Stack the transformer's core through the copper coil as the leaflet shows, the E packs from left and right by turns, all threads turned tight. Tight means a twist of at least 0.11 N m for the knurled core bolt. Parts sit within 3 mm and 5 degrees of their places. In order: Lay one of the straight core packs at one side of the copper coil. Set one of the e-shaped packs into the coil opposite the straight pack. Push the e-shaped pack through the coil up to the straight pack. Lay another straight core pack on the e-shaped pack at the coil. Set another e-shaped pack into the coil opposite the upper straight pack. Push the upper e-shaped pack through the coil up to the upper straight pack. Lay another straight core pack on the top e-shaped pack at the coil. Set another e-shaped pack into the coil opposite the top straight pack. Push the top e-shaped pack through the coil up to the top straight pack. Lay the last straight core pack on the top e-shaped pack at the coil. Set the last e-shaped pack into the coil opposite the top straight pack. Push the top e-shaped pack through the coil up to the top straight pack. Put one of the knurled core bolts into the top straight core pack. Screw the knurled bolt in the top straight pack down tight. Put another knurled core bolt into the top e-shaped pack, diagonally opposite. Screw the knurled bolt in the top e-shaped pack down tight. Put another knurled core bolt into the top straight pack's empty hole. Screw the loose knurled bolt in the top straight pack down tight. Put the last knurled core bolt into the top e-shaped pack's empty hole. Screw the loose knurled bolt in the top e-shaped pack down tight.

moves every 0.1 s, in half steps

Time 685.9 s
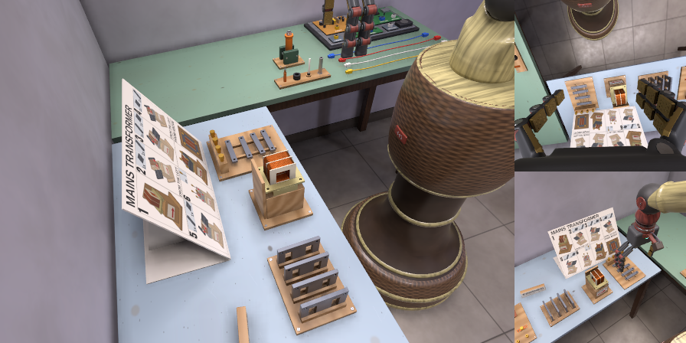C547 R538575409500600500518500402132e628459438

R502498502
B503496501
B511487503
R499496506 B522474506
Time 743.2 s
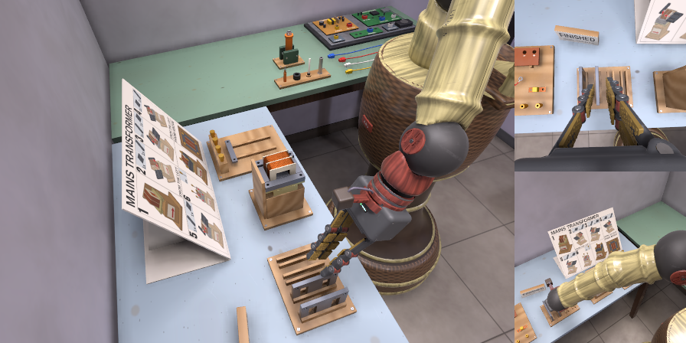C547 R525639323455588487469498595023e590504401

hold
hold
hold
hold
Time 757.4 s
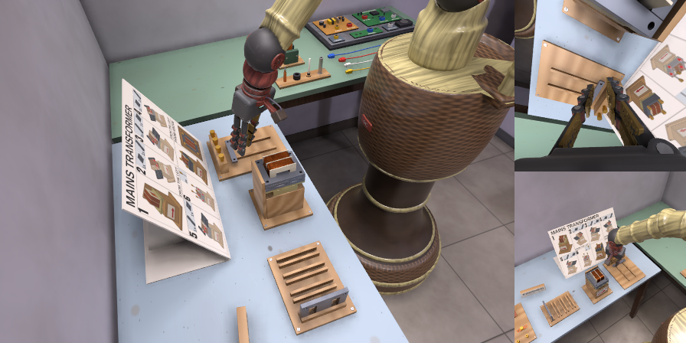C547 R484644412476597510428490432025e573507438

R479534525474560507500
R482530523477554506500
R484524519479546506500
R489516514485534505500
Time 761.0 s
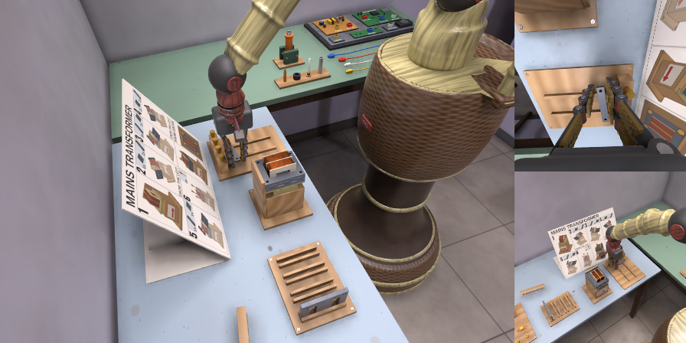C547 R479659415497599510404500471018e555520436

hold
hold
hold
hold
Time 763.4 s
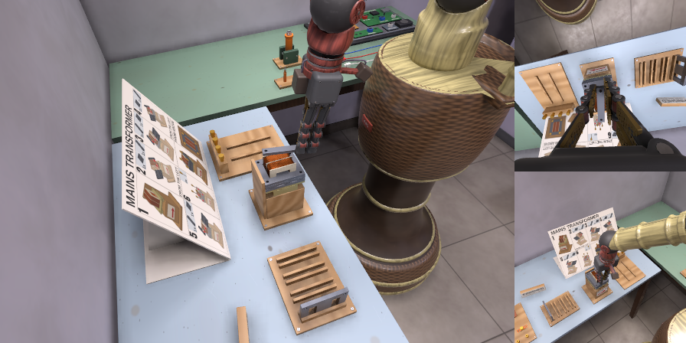C547 R522619380488599496519499402015e596491439

R511530451500472498500e472520464
R504530476502486498500
R499526494503496496500
R500512502
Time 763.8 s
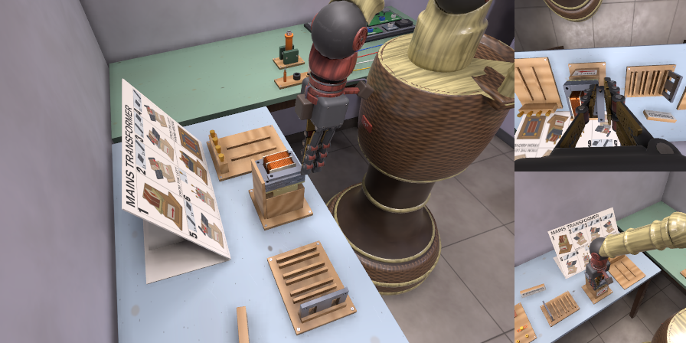C547 R522625374490599497531500405015e592494434

hold
hold
hold
R497504508500498502500
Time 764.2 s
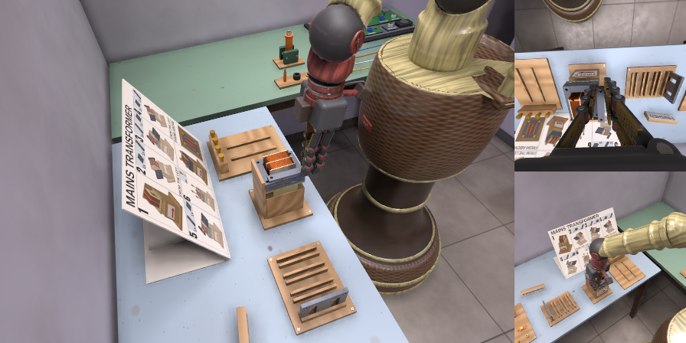C547 R523626374491600497531500405015e591494434

R492510513
R489512514498498500500
R490508512
R494506511
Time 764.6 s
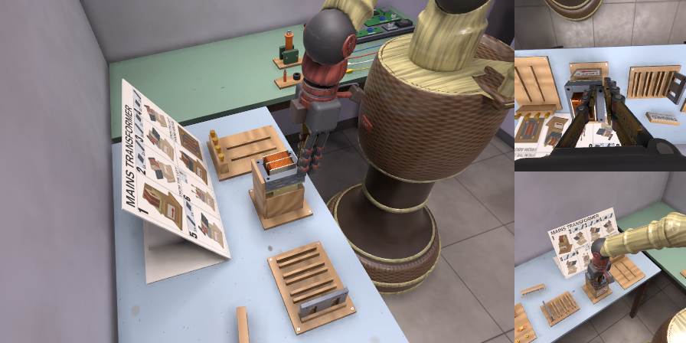C547 R520629376491600496532499405015e590495434

R497502508
R499500504
R500500502500500502510
R500500502500500500508
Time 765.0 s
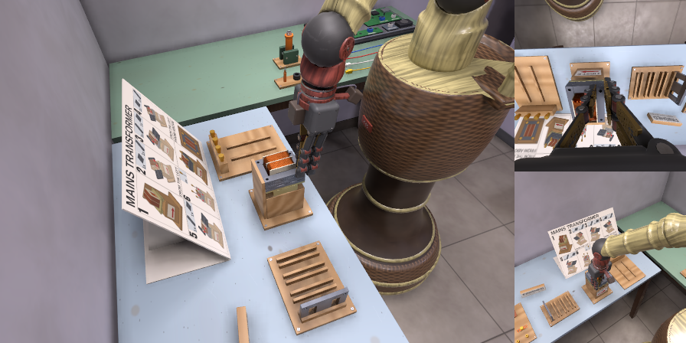C547 R520630376491599496533499405015e589496433

hold
hold
hold
hold
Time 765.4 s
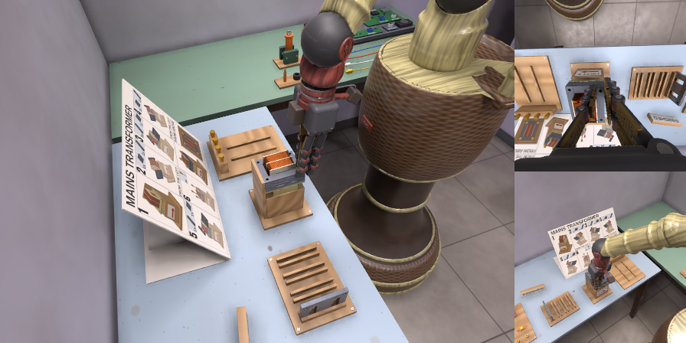C547 R520630376491600496533499406015e589496433

hold
R500496502
hold
R502496502500500502500
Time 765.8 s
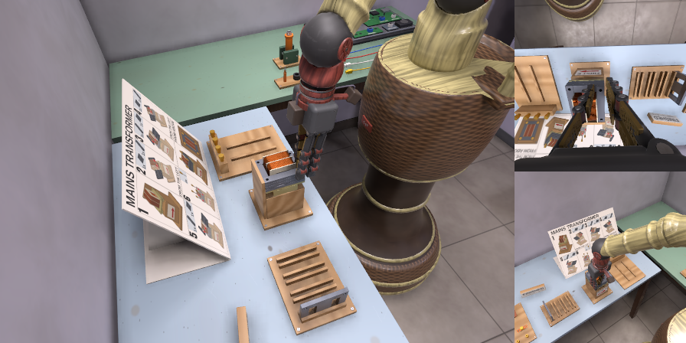C547 R520630376491600496532499405023e589496433

hold
hold
hold
R504486503
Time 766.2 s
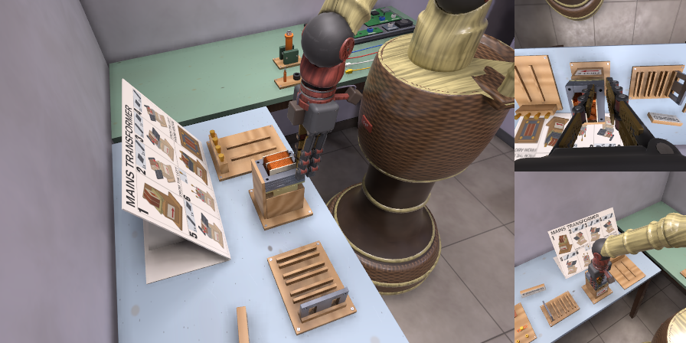C547 R520630376490599496533500405023e589496433

R506476501
R519470487501498504500
R531474465501494506500
R537484434502492513500
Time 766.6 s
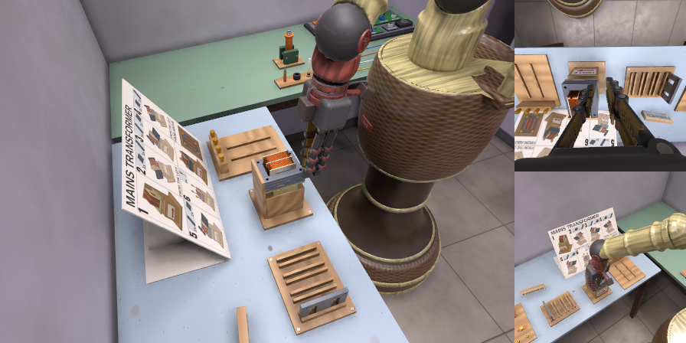C547 R524625371487599496535501406023e593494434

R531496408503492517500
R522512392503496519500
R511520384498498520500
R507528383494500521500
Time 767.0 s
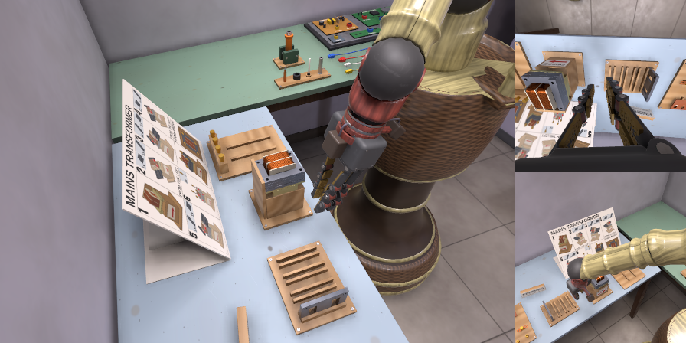C547 R527628349474596498537508407023e593498423

R505530383490502521500
R505532385486504520500
R503530387484504519500
R502528399483504517500
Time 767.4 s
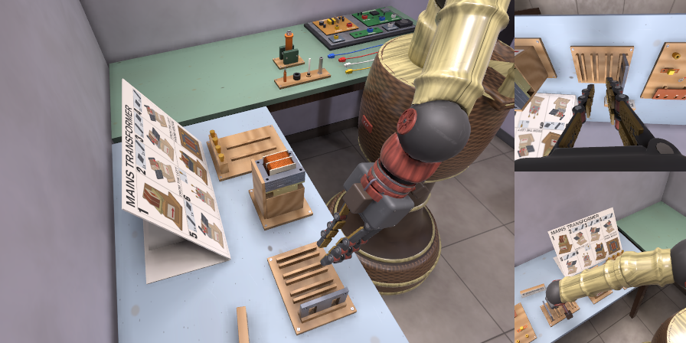C547 R528635325461592492533506406023e593508409

R502522413483504515500
R501516439486502510500
R501508464491502506500
R499502486493500503500
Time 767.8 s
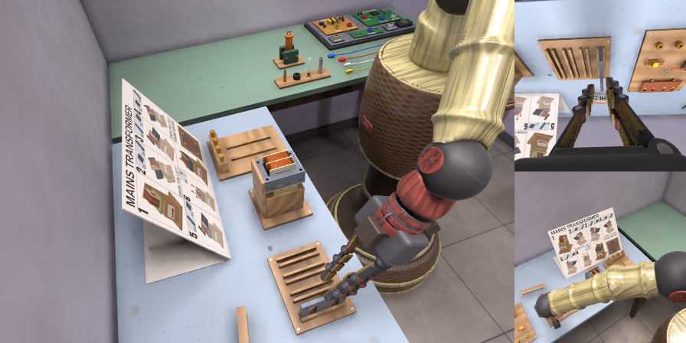C547 R528639313455588486531501405023e594516402

hold
hold
hold
R502510500
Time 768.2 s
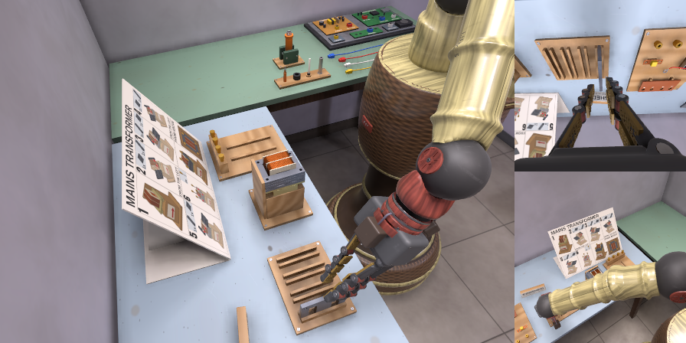C547 R528639313455588485532500405023e594516402

R502524500
R502534502502500500500
R500530502
R502526502
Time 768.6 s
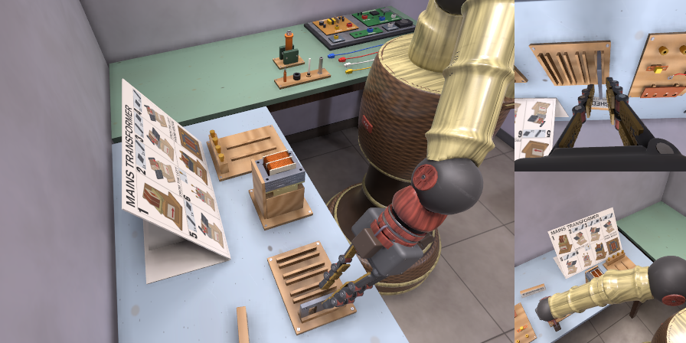C547 R528646312455588486531501405023e593520399

R502520502
R502510502
R501506504
hold
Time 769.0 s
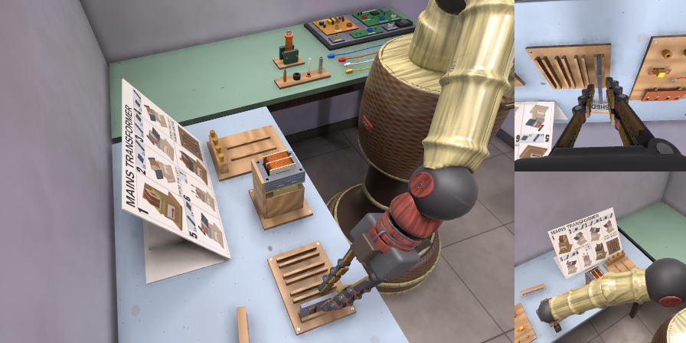C547 R528649312455588486532501405023e593522398

hold
R502496502498500500477
Re500520500
hold
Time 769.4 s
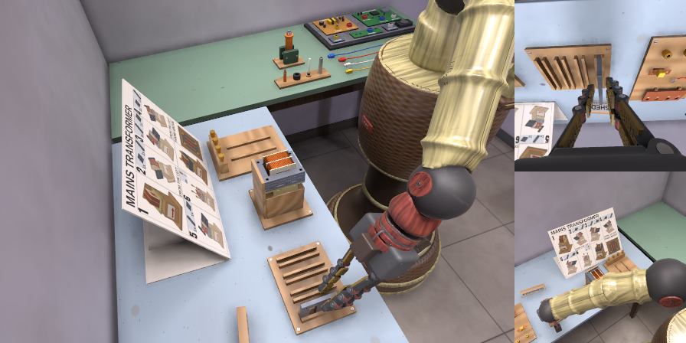C547 R528649312455588485531500405023e593523399

R502494502
hold
hold
hold
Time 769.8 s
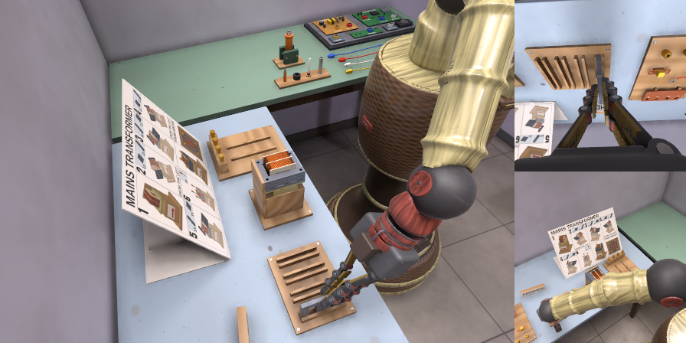C547 R528649312455588485532500405008e593523399

hold
hold
hold
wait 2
R502488502
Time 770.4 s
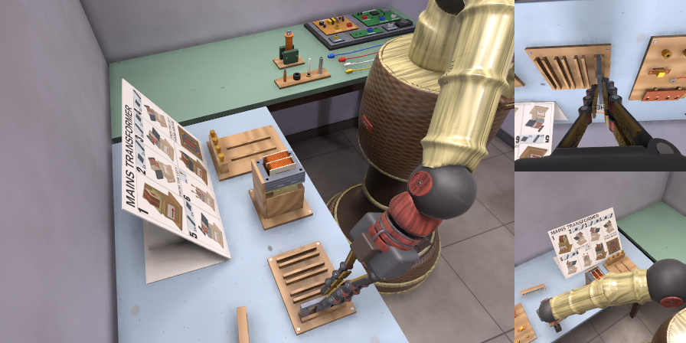C547 R528649312455588485532500405007e593523399

R502478502
R502462502
R501452504
R495444515504502501500
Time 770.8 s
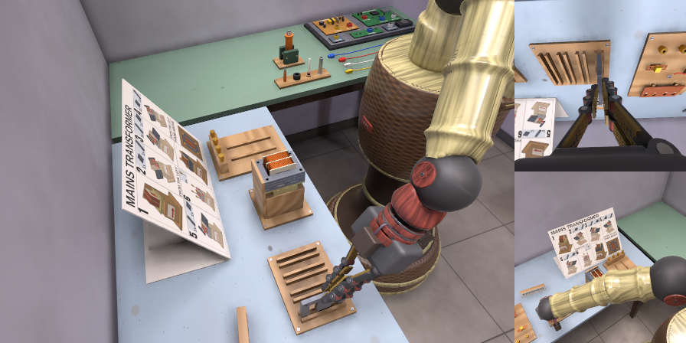C547 R528644312455588485532500405007e593520401

R486438532506504501500
R475422548508504499500e497464526
R468408563511504496500e495458538
R464400573512506492500
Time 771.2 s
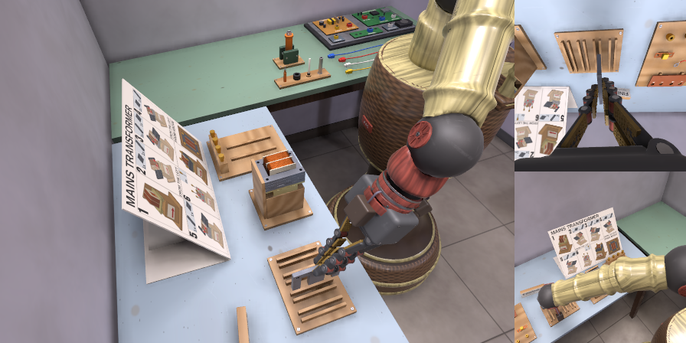C547 R523630321456589491530505405007e594511408

R465406579512506488500
R464418585514504478500
R463428591514502470500
R463442599510498457500
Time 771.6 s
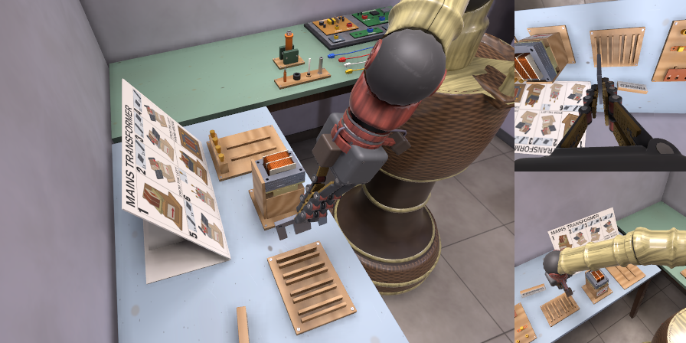C547 R516613337469595499528509404007e590500416

R464454607502496447500
R464460609488494443500
R466464610476492443500
R470472608463492446500e432506559
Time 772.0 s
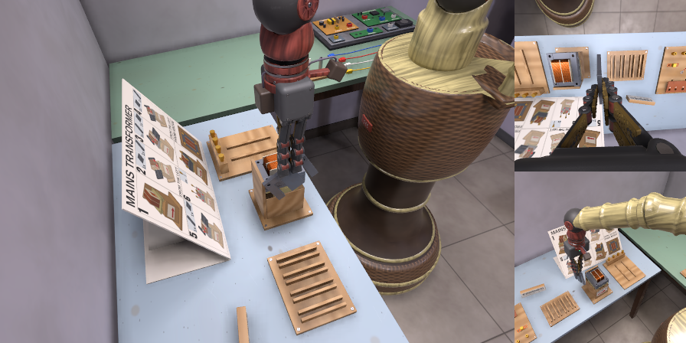C547 R509606359507599492533490406007e579495426

R471478602452496452500e433518563
R474488599444500459500
R472496597441504467500
R474510595438510474500
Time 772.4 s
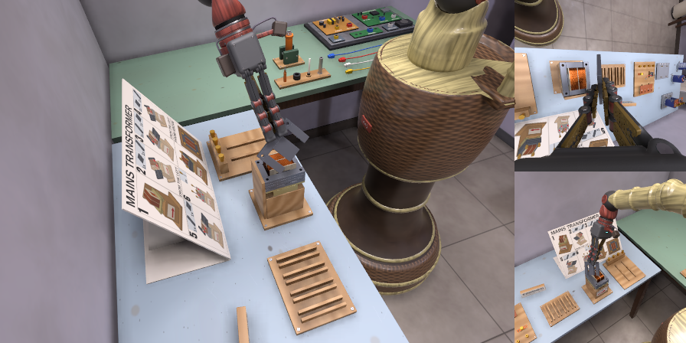C547 R503603378535583457524448418007e567498440

R475518591436518482500
R479526590437522488500
R482528586438526493500
R485532579442532497500
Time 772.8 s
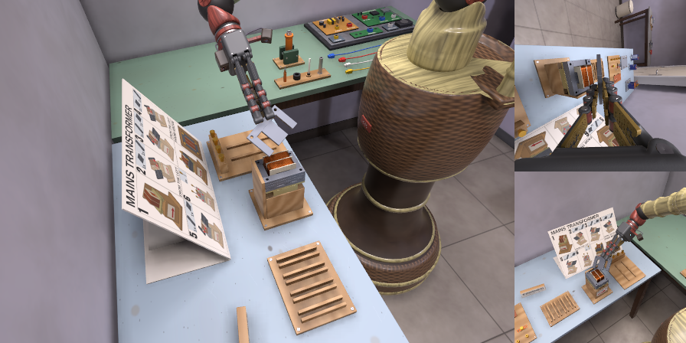C547 R498608396533552421508415448007e559508456

R489538571443538502500
R499548561446542504500
R509560549450544505500
R521568530458542505500
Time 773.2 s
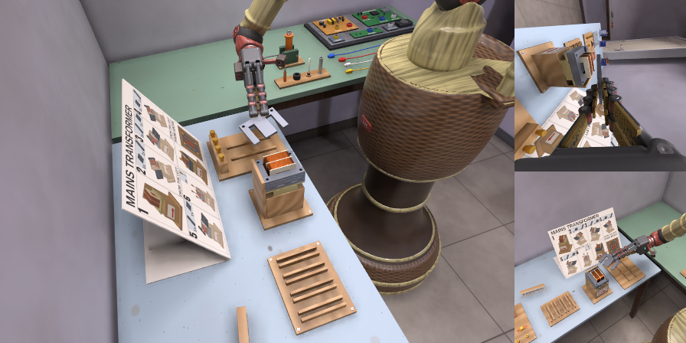C547 R497618409505517402500401483007e555522468

R525570517469540504500
R524556504481530503500
R518538499490520500500
R511518496
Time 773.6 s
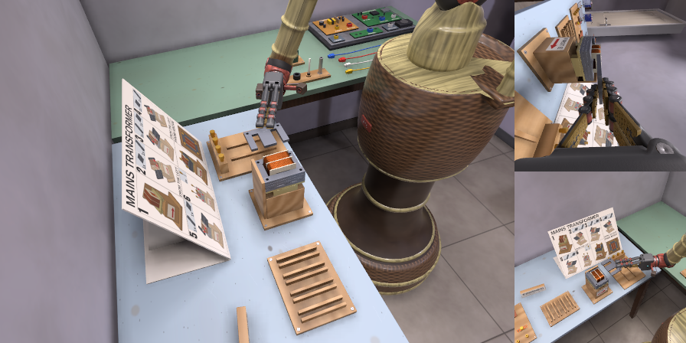C547 R500630412483501402500400499007e555534472

R507506497498502500500
R502496498
hold
hold
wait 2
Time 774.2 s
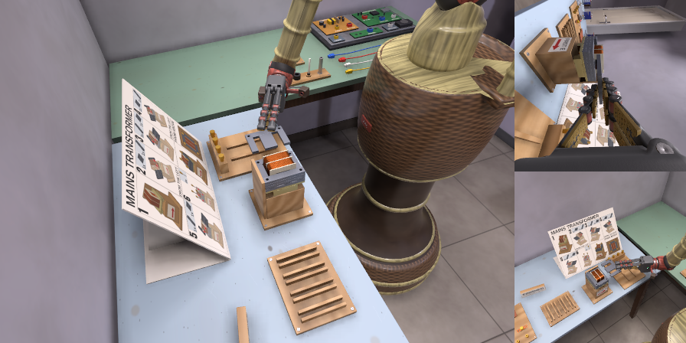C547 R501631411482500402500400500007e555535472

R502496498
hold
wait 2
R508498491498500500500
R513500484496500499500
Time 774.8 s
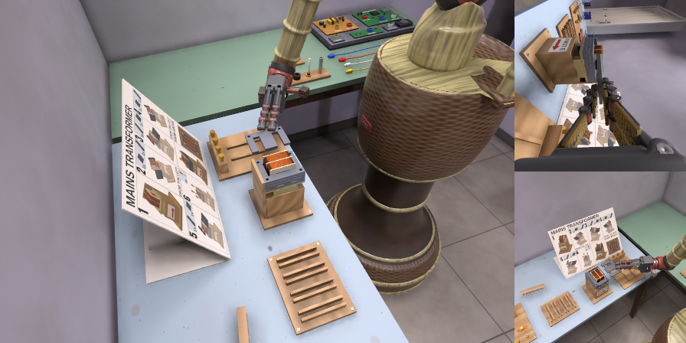C547 R501632410482500402500400500007e555535471

R514502480
R510502481
R503504482
R497506481
